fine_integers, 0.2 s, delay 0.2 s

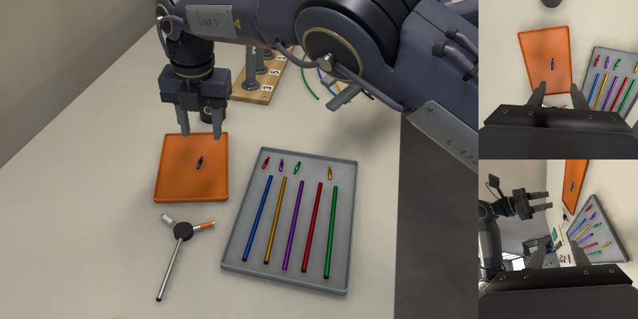R 558 104 157, -3 95 -31, -4 -31 -95, 50. L 653 326 115, 4 -4 -100, -72 -70 0, 48. Camera 120 604 572, 62 -42 -66, -57 -82 -2
55800,10367,15698,-18877,244,556,5030,65254,32646,11501,28730,-12101,843,4816

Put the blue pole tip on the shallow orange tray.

55826,10372,15686,-18882,247,556,5030,64580,32501,12715,28709,-12093,826,4990
